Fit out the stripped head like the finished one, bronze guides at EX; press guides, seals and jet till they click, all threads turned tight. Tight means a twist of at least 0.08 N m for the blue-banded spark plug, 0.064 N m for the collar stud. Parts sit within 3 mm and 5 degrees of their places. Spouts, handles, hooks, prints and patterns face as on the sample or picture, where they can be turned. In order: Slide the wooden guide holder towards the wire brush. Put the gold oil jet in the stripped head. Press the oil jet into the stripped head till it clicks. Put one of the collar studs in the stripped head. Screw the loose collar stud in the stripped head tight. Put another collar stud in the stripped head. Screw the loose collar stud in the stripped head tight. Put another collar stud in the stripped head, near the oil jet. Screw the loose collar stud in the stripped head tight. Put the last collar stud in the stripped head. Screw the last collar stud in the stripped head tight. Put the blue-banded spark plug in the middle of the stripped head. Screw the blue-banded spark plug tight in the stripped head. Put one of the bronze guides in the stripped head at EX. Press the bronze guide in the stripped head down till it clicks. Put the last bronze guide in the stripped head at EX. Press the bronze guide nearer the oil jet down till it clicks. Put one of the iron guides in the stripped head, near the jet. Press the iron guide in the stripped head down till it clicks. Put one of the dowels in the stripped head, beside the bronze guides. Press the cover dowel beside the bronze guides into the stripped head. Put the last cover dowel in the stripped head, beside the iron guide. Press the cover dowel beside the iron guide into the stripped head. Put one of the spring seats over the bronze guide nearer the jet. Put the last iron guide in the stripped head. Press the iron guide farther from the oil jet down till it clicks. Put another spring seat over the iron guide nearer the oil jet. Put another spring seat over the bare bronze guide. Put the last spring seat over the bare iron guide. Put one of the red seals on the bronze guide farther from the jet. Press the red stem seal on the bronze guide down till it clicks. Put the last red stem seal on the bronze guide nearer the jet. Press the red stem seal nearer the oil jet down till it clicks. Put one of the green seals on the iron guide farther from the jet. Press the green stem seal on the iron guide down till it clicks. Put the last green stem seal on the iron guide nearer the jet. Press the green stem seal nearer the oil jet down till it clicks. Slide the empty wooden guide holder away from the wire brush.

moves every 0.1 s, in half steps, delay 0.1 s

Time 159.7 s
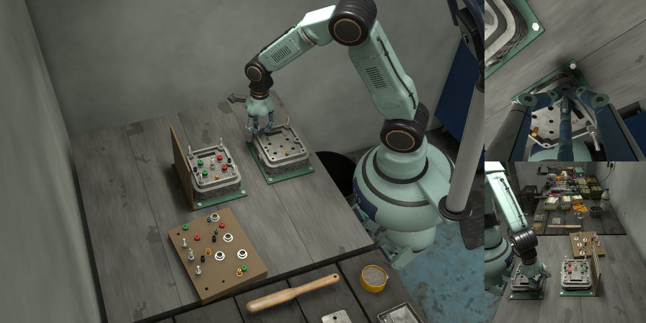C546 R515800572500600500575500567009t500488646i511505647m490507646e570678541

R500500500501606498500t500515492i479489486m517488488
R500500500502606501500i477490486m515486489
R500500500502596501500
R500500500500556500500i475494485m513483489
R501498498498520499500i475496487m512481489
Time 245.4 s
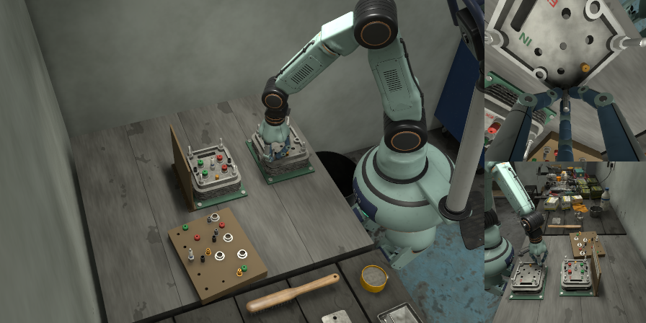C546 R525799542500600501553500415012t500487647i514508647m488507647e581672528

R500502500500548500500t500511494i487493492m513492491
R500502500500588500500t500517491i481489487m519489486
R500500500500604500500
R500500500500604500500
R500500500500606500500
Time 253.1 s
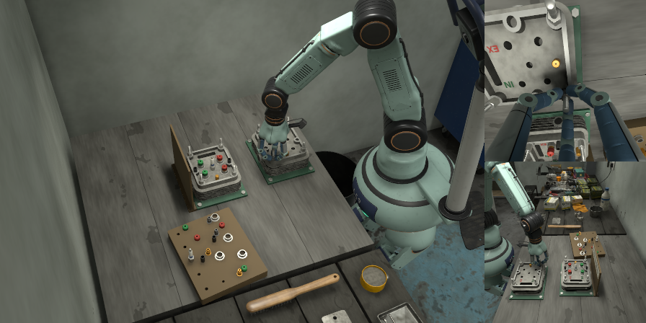C546 R526800542500600500463500407010t500487647i513501647m492511646e581672528

R498500499501604498500t500517491i475497486m515480487
R497500501501604498500i475499487m514478487
R498500499502604501500i474501487m511477487
R499498497502604501500i472503486m508476488
R496498499500604500500t501517490i474506488m506473488
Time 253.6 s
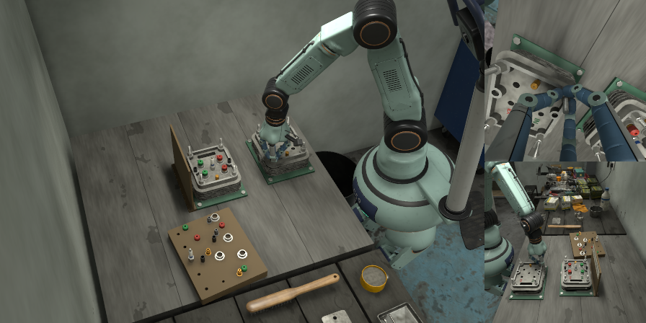C546 R526800542500600500402500480007t500489646i510497645m496513645e580672528

R497498503500602500500t501516491i477508490
R498498506500602500500t501516491i478510491m506472488
R497498503502604501500i481498489m509482490
R496498505502604501500
R498498506502604501500i481499489m506481491
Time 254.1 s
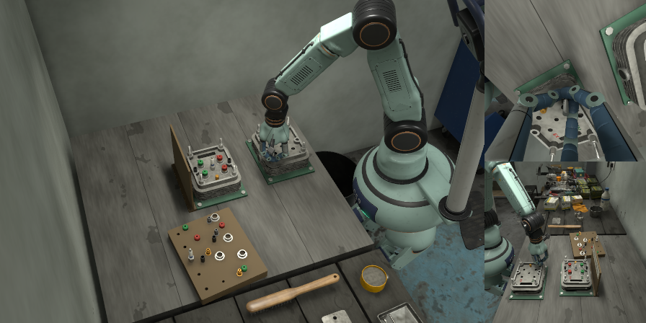C546 R525800541500600500428500570005t500489646i508496644m505511641e580672528

R502498505500604500500m501487497
R502500505500604500500t500516491m500488497
R502502505502604501500
R502502505502604501500t500499501i495508503m487495509
R506502502501602498500
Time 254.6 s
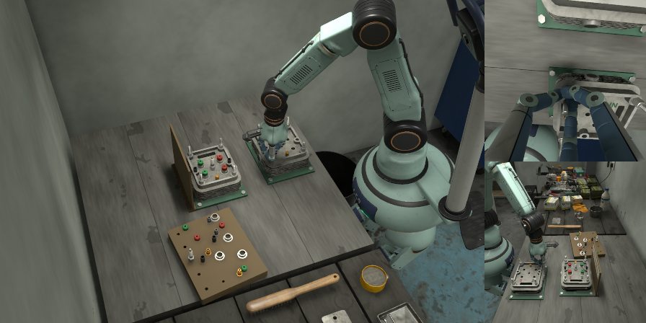C546 R525800541499600500519500598006t500489646i509494644m509507638e580672528

R508502501501602498500i499510502
R507504499501604498500t500506497i491505497m491493503
R505504498501604498500t500513493i483500491m497489498
R506506496501604498500t500518490i476496486m503486493
R506504496500594500500
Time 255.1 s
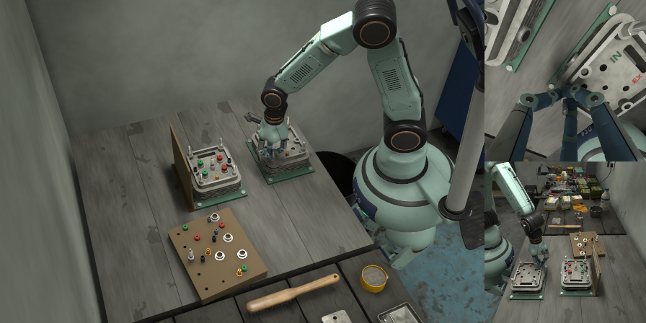C546 R525800543500600500592500539006t500489646i510495645m509507639e581672529

R507504494500560500500
Rt500498501i494508502m487495508
Rt500504498i490506498m490493504
Rt500511494i483502492m497489499
Rt500514492i480497488m502489496
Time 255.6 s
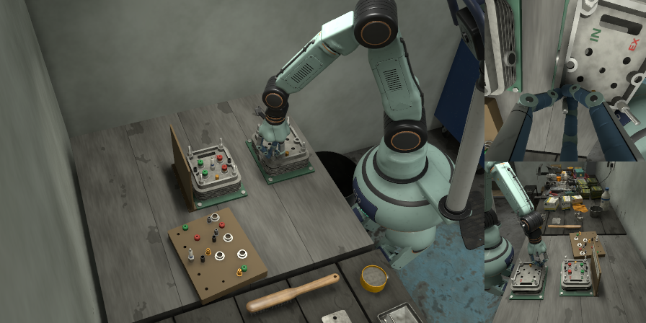C546 R525800543499600500600501504008t500488647i511495646m509507640e581672528

Rt500509494i486501492m496492499
Rt500498499i499508499m484499505
Rt500490500i508513501m475505507
R502502494t500490501i509514502m471506508
Rt500492501m468506509
Ri503507501m467506510
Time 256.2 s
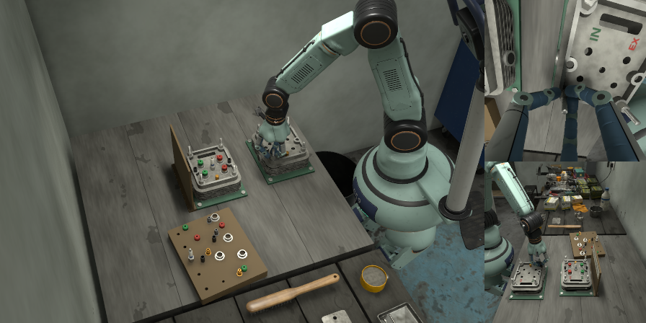C546 R526800542499600500600501504014t500482646i515503645m504510638e581672528

R497504497500500500500m472504507
Rm495498501
Rm506496499
Rm510496499
Rm507498499
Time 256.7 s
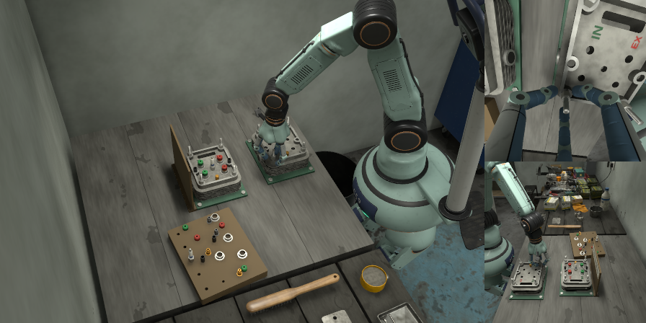C546 R526800542500600500600500504032t500478647i518510646m474513648e581672528

hold
R500496500
R500474500
R499450497500498500500
R495440491500492500500
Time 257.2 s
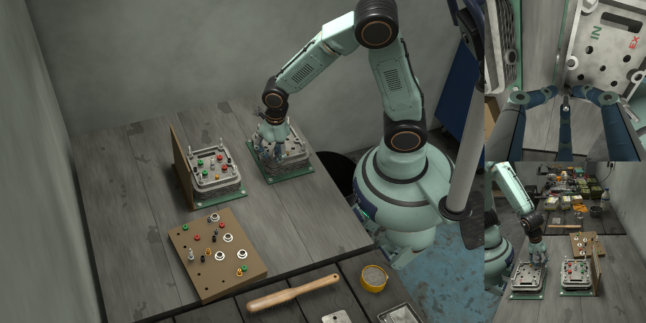C546 R525798542500600500600500504027t500478647i518510646m481511647e582671528

R487446480500484500500t500499500i502501500m499501500
R474468464498474499500
R464490449498464499500
R460502443500462500500
R462504444500462500500
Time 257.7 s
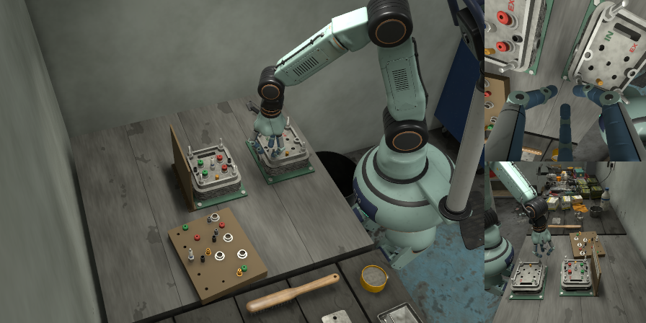C546 R520787534500600500597500523030t500477647i520511646m480512647e587669526

R462504444500462500500
R462504444500462500500
R460506443498462499500
R460506443497462501500
R462506444497462501500
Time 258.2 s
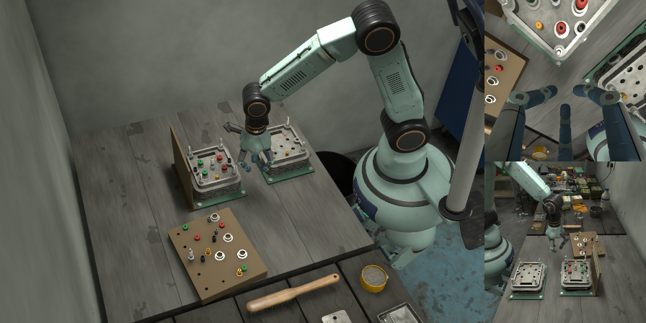C546 R510788518501600501582499557030t500477647i520511646m480512647e578673522

R462504444499462502500
R460504445499464502500
R460506443498464499500
R462506444498462499500
R462506444499462502500
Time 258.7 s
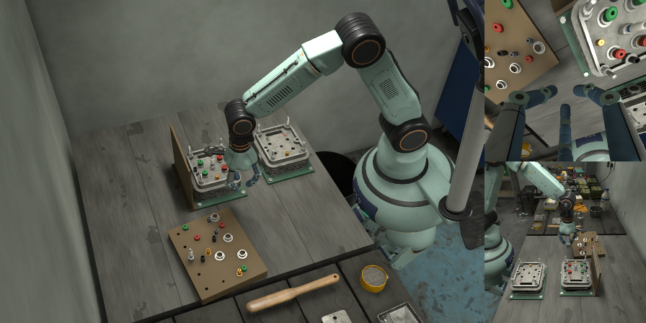C546 R499789503500600500557500582030t500477647i520511646m480512647e569679517

R462506444499462502500
R462504444498462499500
R460504443498462499500
R460506443499462502500
R462506444499462502500
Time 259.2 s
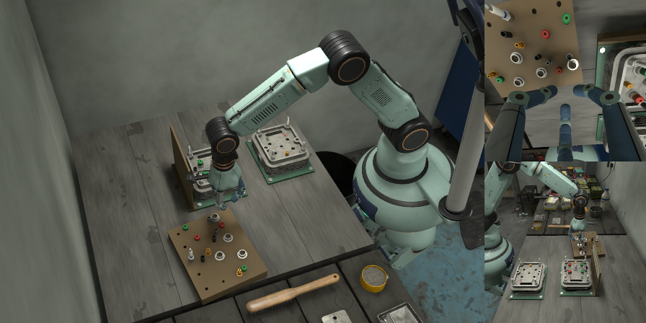C546 R488790487501600500523500597030t500477647i520511646m480512647e560687510

R461504446497462501500
R460506443498462499500
R460506443500462500500
R462506444499464502500
R462506444499464502500
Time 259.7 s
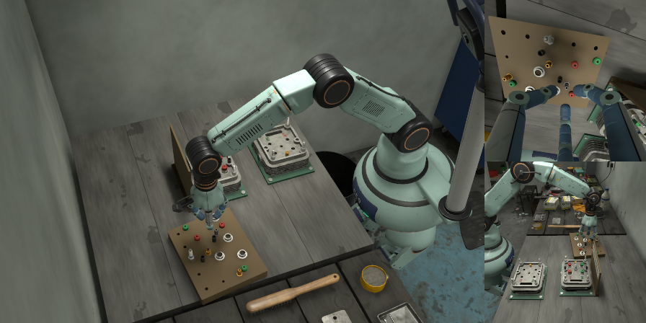C546 R477792471501600500487500599030t500477647i520511646m480512647e551698502

R462508444499462502500
R463512447498464499500
R468516455498476499500
R477518467499490502500
R488510482499496502500
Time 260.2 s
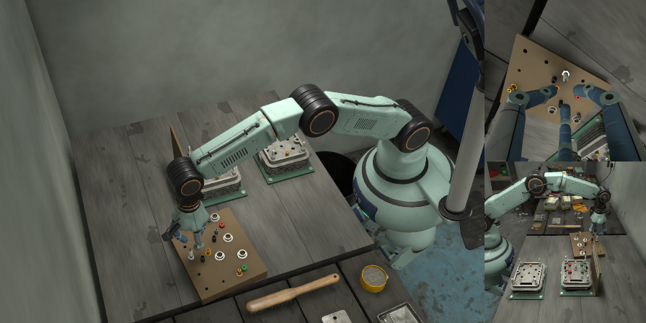C546 R467794456501600500456500590030t500477647i520511646m480512647e543715494

R496502494
hold
R500500500
R500504500
R500520500500504500500
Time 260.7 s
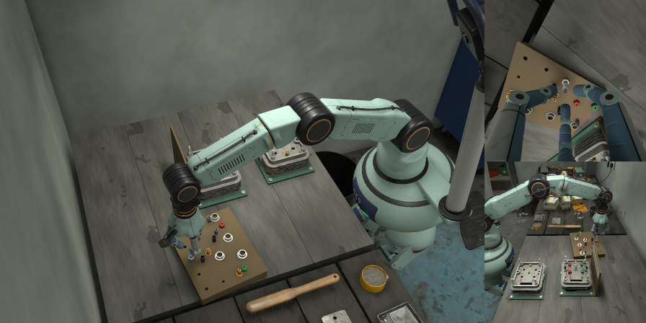C546 R466796454500600500455500589030t500477647i520511646m480512647e542718492

R500538500500508500500
R498552499500506500500
R499556502
R499546502
R500530500
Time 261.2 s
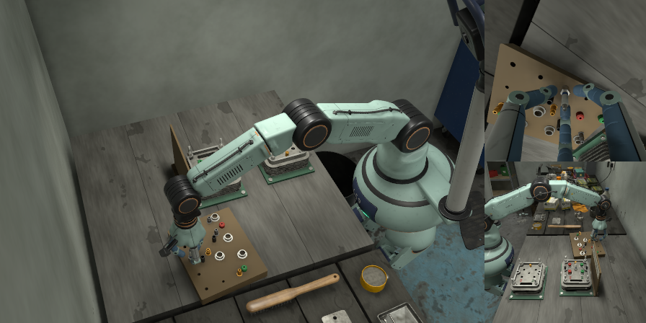C546 R466808454500600500458500591030t500477647i520511646m480512647e540722492

R502516501
hold
hold
Rt500505500i496498500m504497500
hold
Rt500505500m504497500
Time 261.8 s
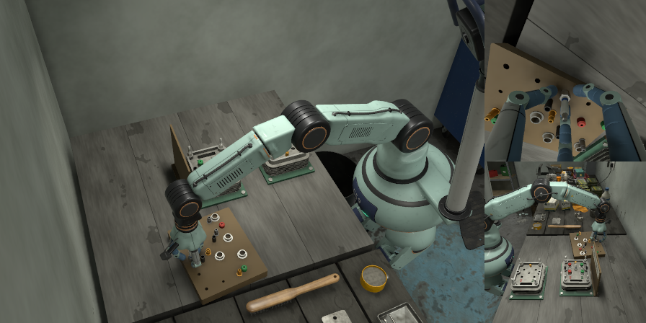C546 R466811454500600500458500591029t500478647i520511646m480512647e540723492

Rt500505500i496498500m505497500
Rt500505500i496498500m505498500
Rt500505500i496498500m505497500
Rt500500499i496498500m505497500
Rt500499500i496498500m501499500
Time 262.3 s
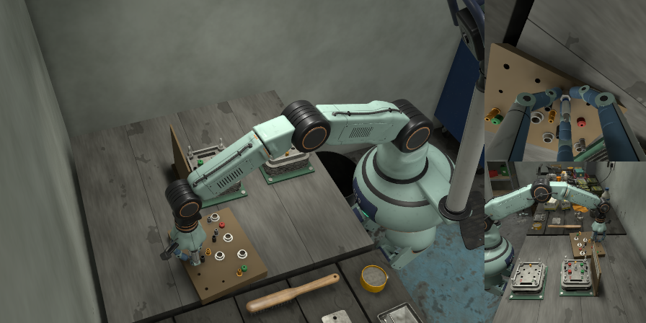C546 R466810454500600500458500591014t500486647i514508646m487508647e540723492

Rt500504498i497498498m505497497
Rt500511496i491495495m510495494
Rt500514494i487493492m515492491
Rt500510496i489494494m512493494
Rm511493493
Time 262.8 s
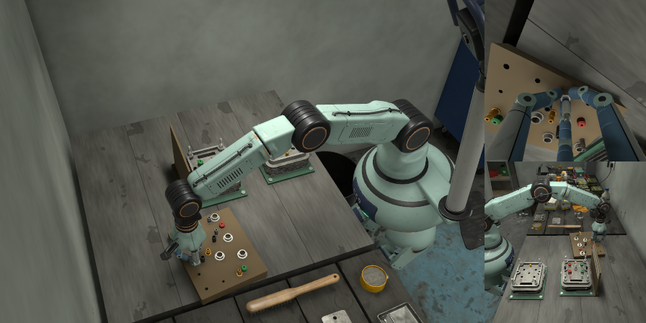C546 R466811454500600500458500591011t500487646i512507646m489507647e540723492

hold
hold
R498482499
R499464502500498500500
R508454512500484500500
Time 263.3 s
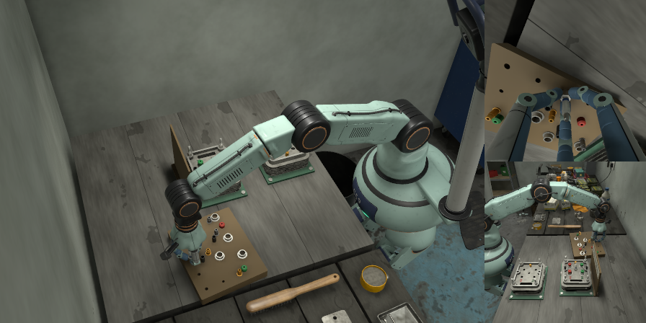C546 R466809454500600500458500591011t500487647i512507646m489507646e540723492

R517454526500470500500
R526460538500464500500
R529468546500462500500
R532476549500462500500
R534482550501464498500t500510495i489493493m511492493
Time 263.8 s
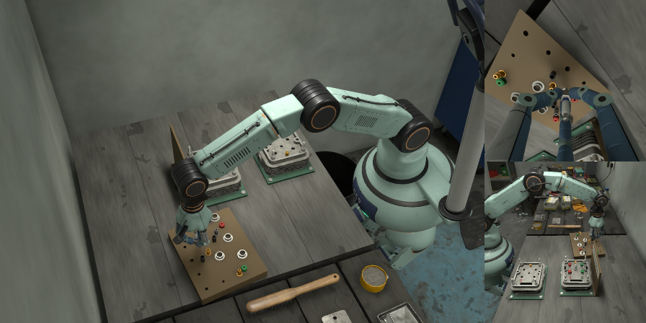C546 R471798462500600500436500577011t500487647i512507646m489507646e545709497

R534484550501464498500t500511494i487492492m513491492
R532486549500462500500t500513494i486491491m515491491
R533486552500462500500t500513493m516490490
R533486552500464500500i485491491
R534486550501464498500t500511494i488492492m513491492
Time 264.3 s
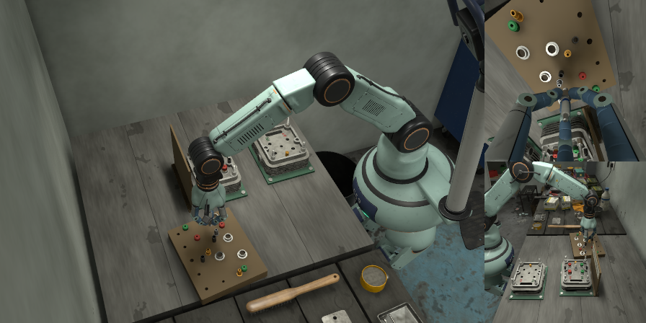C546 R480794476500600500413500549011t500487646i512507646m489507646e553695505

R534488550501464498500t500509496i490493494m511493494
R534488550500462500500m511492493
R533488552500462500500m511493494
R533488552501462498500t500511495i488492493m512492493
R533488552501462498500t500510495i490493494m511493494
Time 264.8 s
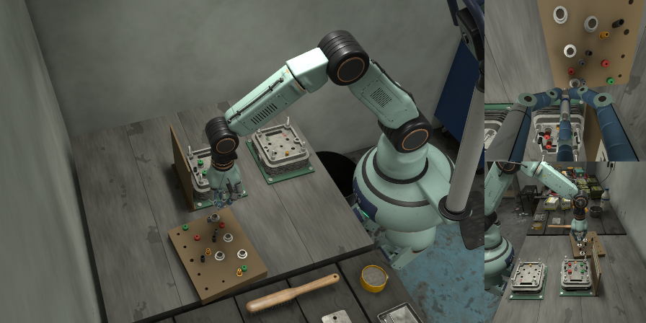C546 R489791490499600500401499515011t500487647i512507646m489506646e562685512

R533488552500462500500t500511495i488493493m512492493
R533490552500464500500t500512494i487492492m514491492
R533490552501464498500t500511495i488493493m512492493
R533490552501462498500t500509495i490493494m510493494
R533490552500462500500t500511495i489492493m512492493
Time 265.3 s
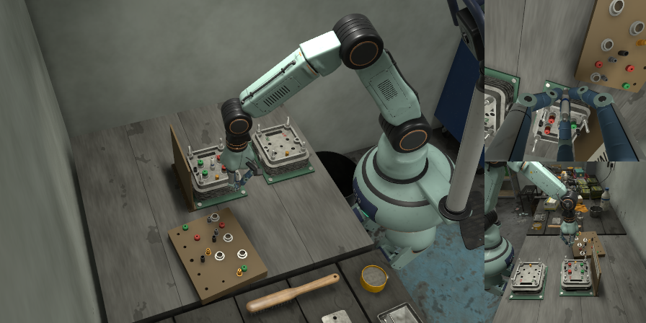C546 R498788505500600500402500480011t500487647i512507646m489506646e570678518

R534490550500464500500t500512494i487491492m514491492
R536492551500464500500t500513493i485491491m515490490
R535492553500462500500t500512494i487492492m513491492
R533490552503462499500t500513493i485491491m515490491
R533490552503462499500
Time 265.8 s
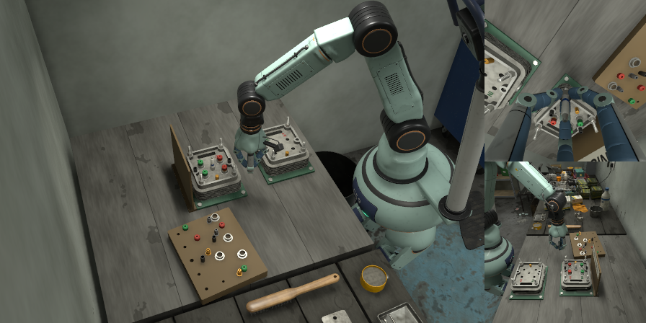C546 R508785519500600499416499446011t500487646i512507646m489506646e579673523

R534492550500462500500
R534490550500464500500
R533490552500464500500
R533494552500462500500t500511495i488492493m513491493
R533498552501462498500t500510496i490493494m511492494
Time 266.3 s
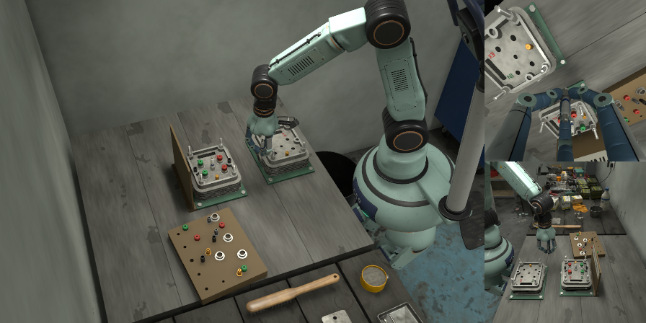C546 R517783534500600499440499420010t500487646i512507646m489506646e587669526

R533500552503462499500t500511494i488492492m513491492
R534506550502462501500t500513494i486491492m514490491
R534514550500462500500t500512494i488492493m513491492
R531524547500464500500t500513494i486491492m514490491
R528532543500464500500t500513493i486491491m515490490
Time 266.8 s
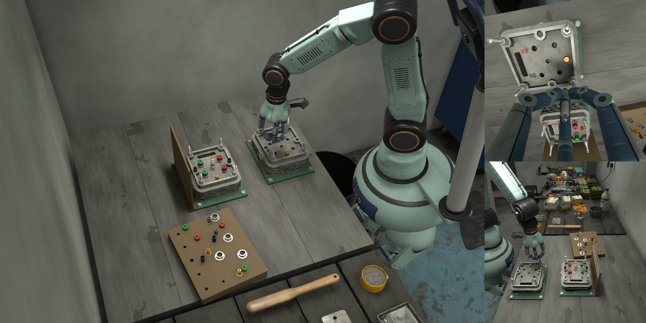C546 R527784548500600500472500404011t500487647i512507646m489506647e591668528

R526540538503462499500
R523544533502462501500i487491492m513491491
R516546524500462500500i486491491m515490490
R509540514500466500500
R504524506500478500500
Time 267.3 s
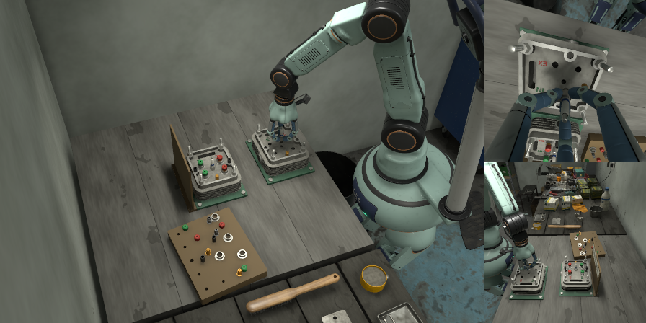C546 R533795558500600500508500400010t500487646i512507646m489506646e586670532

Rt500509495i491493494m510493494
hold
R500500500t500510495
R500502500502500501500i490494495
R500502500506500502500
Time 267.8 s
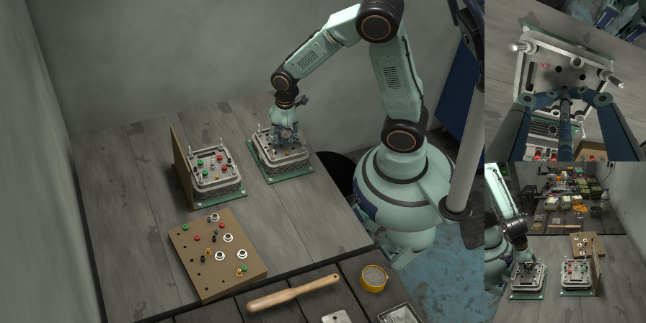C546 R534798559500600500517500402011t500487646i513506646m489506646e584670533

R500504500507500505500
R503506499
R502504501
R500504500
R498506499
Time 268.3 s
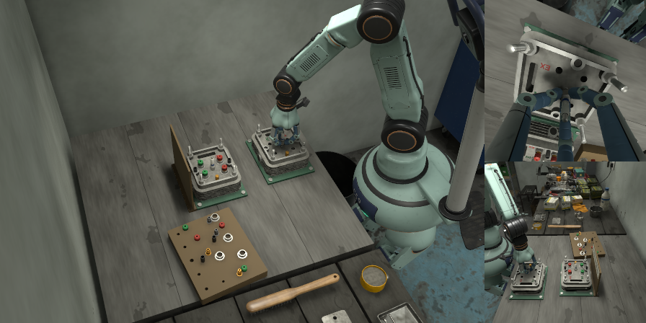C546 R534800559498600503518503402011t500487646i513507646m489506646e584670532

R500508500
R500508500
R500508500
R500508500
hold
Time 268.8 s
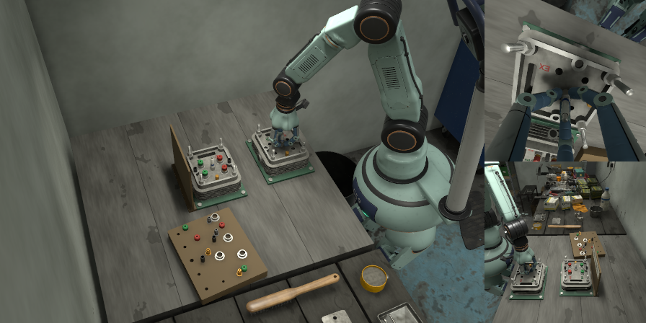C546 R534802559498600503518503402011t500487646i513507646m489506646e583671533

Rt500511495i489492494m511491493
Rt500512494i487491492m513490492
Rt500514493i486491491m515490491
R500502500500502500500
R500502500496514499500
R500502500493530495500i486491492
R500502500495560496500
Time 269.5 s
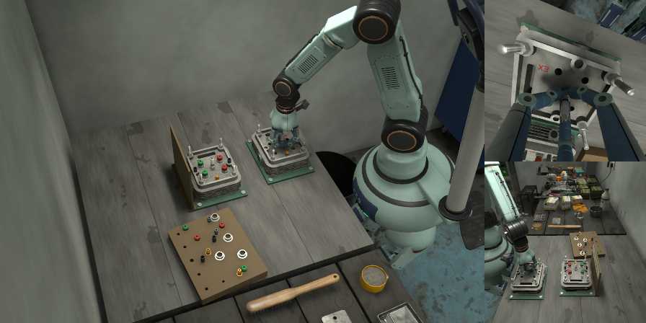C546 R534802559498600502513502401010t500487646i512506645m489506646e582671533

R500502500499590497500
R502502501501604498500
R502502501500606500500
R500502500500606500500
R501502498500606500500
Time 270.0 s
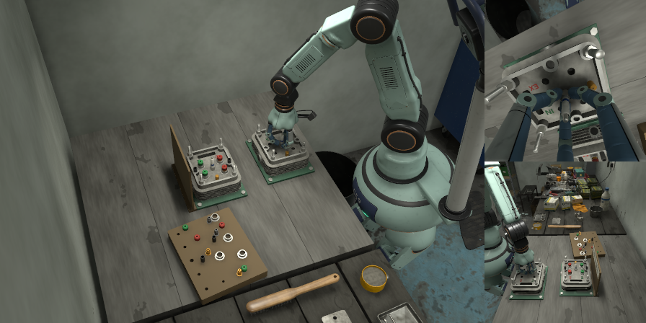C546 R534802559500600500439500421010t500487646i512506646m489506646e581672534

R501502498500604500500
R500502500501604498500
R500502500501606498500
R501502498500606500500
R500502500500606500500
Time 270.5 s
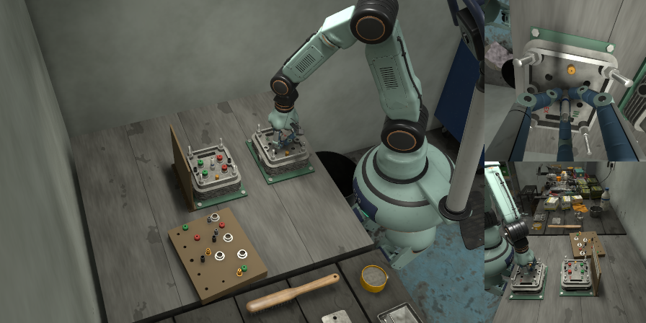C546 R534802559500600501400500508010t500487646i512506646m489506646e581672534

R500502500500606500500
R498502499500604500500
R498502499500604500500
R500502500500606500500
R500502500500606500500
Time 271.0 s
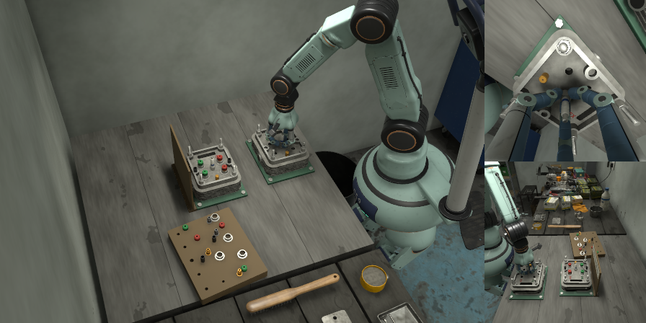C546 R534802559500600500452500588010t500487646i512506646m489506646e581672534

R498502499500606500500m514489491
R498502499501606498500
R500502500503606499500
R500502500502606501500
R500500500500606500500
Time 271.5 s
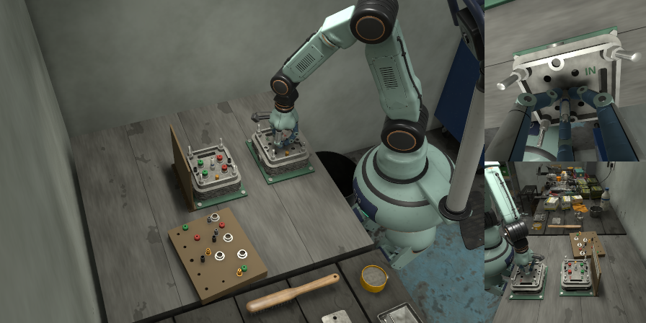C546 R534802559500600500548500588010t500487646i512506646m489506646e581672534

R499500502500606500500
R499502502501606498500
R500502500501600498500t500510495i489494494m511492493
R500502500500584500500t500504498i496498498m504497498
R500500500502560501500t500499500i501500500m499501500
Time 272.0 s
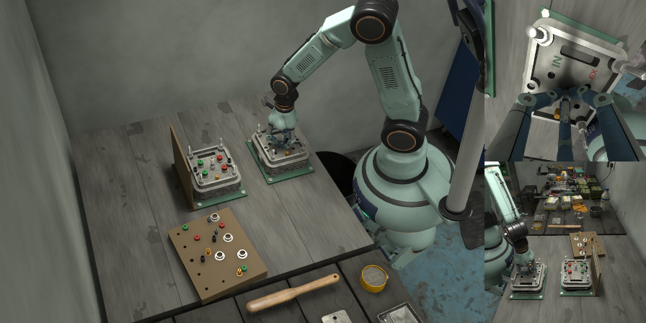C546 R534802559500600500600500508011t500487646i512506646m489506646e581672534

R500500500500534500500t500497500i503501500m497501500
Rt500495500i504502500m496502500
Rt500492500i507504500m493504500
Rt500494500i505504500
Ri502502501m497502500
